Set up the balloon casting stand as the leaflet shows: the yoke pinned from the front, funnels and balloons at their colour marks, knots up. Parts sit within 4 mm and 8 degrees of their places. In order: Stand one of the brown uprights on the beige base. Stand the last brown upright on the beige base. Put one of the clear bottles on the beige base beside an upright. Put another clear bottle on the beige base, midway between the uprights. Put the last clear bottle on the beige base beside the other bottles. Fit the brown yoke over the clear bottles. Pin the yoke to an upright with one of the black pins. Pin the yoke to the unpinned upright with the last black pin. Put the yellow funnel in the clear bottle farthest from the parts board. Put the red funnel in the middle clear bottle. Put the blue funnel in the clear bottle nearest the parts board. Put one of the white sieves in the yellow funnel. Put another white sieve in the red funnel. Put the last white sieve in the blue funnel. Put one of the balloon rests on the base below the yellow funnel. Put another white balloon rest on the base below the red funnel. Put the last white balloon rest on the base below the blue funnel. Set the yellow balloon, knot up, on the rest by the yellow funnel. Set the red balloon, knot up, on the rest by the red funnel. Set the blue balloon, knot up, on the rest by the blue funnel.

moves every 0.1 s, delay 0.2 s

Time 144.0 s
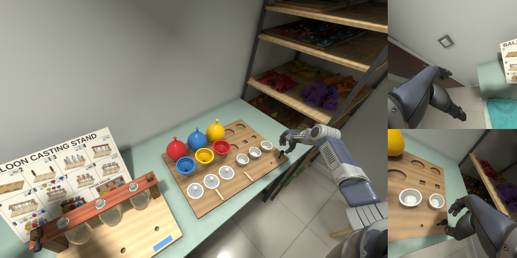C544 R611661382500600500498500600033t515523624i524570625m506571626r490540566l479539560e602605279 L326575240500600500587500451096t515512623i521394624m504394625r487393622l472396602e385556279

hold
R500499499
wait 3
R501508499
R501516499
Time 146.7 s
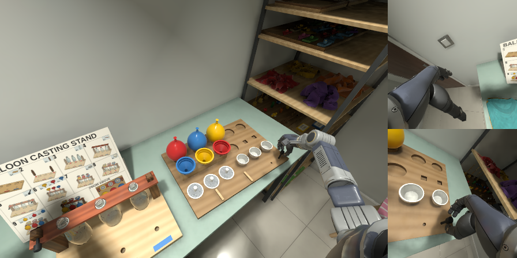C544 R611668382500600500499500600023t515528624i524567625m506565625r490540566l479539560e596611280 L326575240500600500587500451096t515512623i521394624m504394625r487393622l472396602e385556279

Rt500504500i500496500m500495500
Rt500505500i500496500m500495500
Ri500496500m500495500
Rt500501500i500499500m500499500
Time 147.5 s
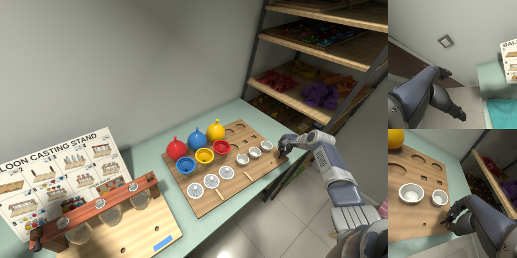C544 R611668382500600500499500600011t515534624i524561625m506559625r490540566l479539560e596611280 L326575240500600500587500451096t515512623i521394624m504394625r487393622l472396602e385556279

R500488499i499493498m500495498r500500497l501501497
R498480498500498499500
R491479498498494497500r500500497l500500498
R482480497497490494500r500500497l500500498
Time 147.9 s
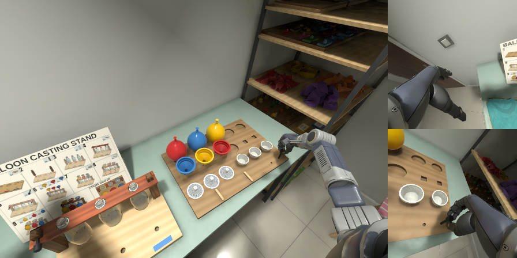C544 R610665382500600500498500600010t515535624i524561625m506558625r491540561l479540556e597610279 L326575240500600500587500451096t515512623i521394624m504394625r487393622l472396602e385556279

R475480497496487492500
R472481496495485491500i499494498r499501498l500501498
R472483495495485491500
R473484495495485491500
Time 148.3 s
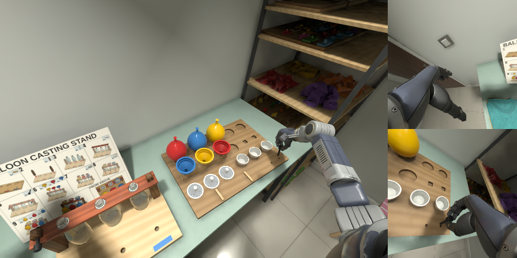C544 R602656381511599496482506598010t515535624i524561625m506558625r491540558l479540553e598608281 L326575240500600500587500451096t515512623i521394624m504394625r487393622l472396602e385556279

R473485495495484491500r500501499l500501499
R473486495495484491500
R474487494496484491500
R475488494496484491500r500501499l500500499
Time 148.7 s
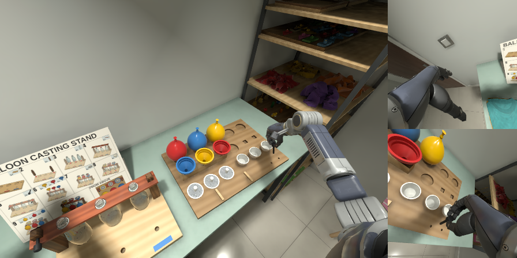C544 R591649379526596493461517591010t515535624i524561625m506558625r490541557l478541552e599605284 L326575240500600500587500451096t515512623i521394624m504394625r487393622l472396602e385556279

R476490493496485491500
R476490493496485490500
R476491492496484490500
R476493491496484491500e498490512
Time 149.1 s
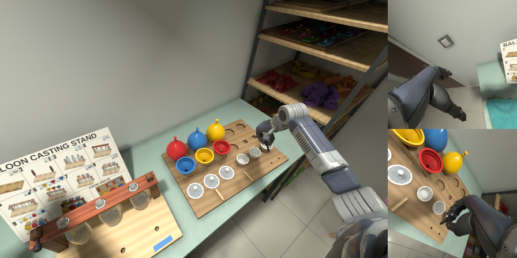C544 R580644376541591496444529578010t515535624i524561625m506558625r490542556l478542551e598602289 L326575240500600500587500451096t515512623i521394624m504394625r487393622l472396602e385556279

R477494491496485491500
R477494491497485491500
R478495491497484491500
R478496490497484490500
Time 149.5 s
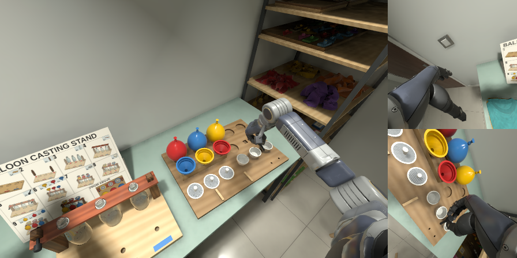C544 R570641373555584502433542561010t515535624i524561625m506558625r490542556l478542551e597599293 L326575240500600500587500451096t515512623i521394624m504394625r487393622l472396602e385556279

R478497490497484490500
R479498489497485491500
R479499489497485491500
R479499489498484491500
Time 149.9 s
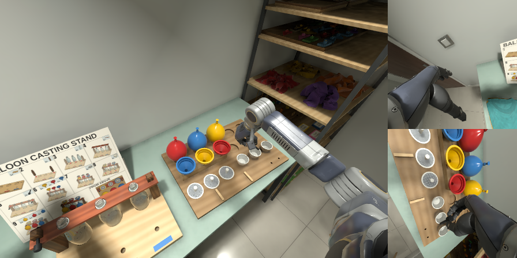C544 R560639370565575514428555541010t515535624i524561625m506558625r490542556l478542551e595597297 L326575240500600500587500451096t515512623i521394624m504394625r487393622l472396602e385556279

R480500488498484490500e493492511
R480501488498485490500
R480502488498485491500
R481502488498484490500
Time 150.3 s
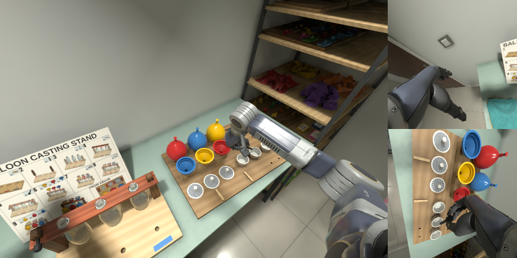C544 R551639366571565527429567522010t515535624i524561625m506558625r490542556l478542551e592594302 L326575240500600500587500451096t515512623i521394624m504394625r487393622l472396602e385556279

R482501487498484490500
R482502486498484491500
R482502486499484491500
R483502486499485490500
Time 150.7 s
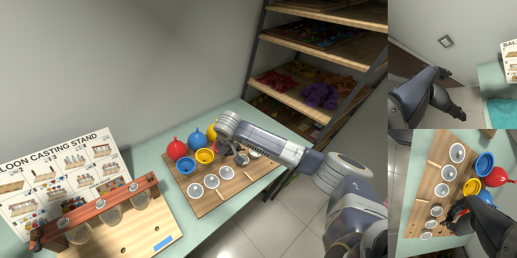C544 R542639361571556543437578503010t515535624i524561625m506558625r490542556l478542551e588593305 L326575240501600500587500451096t515512623i521394624m504394625r487393622l472396602e385556279

R483502485499485490500
R483501485500484490500
R484500485500484490500e488492510
R484501485500484490500
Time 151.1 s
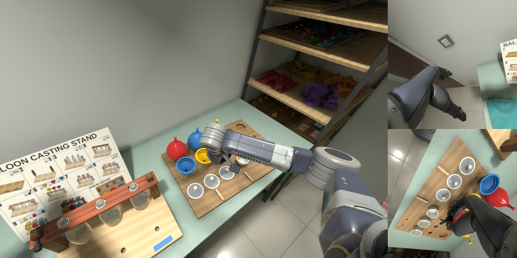C544 R534640356567546559451586489010t515535624i524561625m506558625r490542556l478542551e583591309 L326575240501600500587500451096t515512623i521394624m504394625r487393622l472396602e385556279

R484501485500485490500
R484501484500485490500
R485500484500485490500
R485500484501484490500
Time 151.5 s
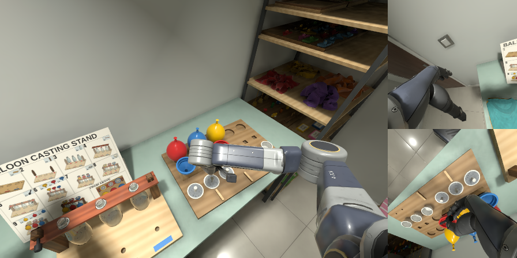C544 R526640350557536574469593479010t515535624i524561625m506558625r490542556l478542551e577589313 L326576240500600500587500451096t515512623i521394624m504394625r487393622l472396602e385556279

R485501484501484490500
R484501484501485490500
R484500484502485490500
R484500484502484490500
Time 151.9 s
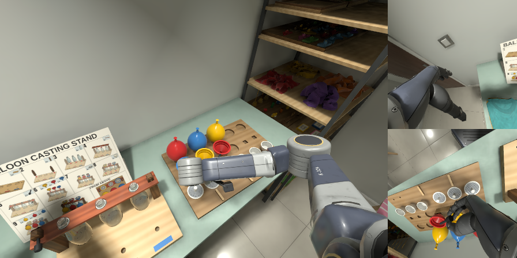C544 R518640344542527587490596475010t515535624i524561625m506558625r490542556l478542551e569588317 L326576240501600500587500451096t515512623i521394624m504394625r487393622l472396602e385556279

R485500484502484490500
R485500484502485490500
R484500483503485490500
R483500483503485491500
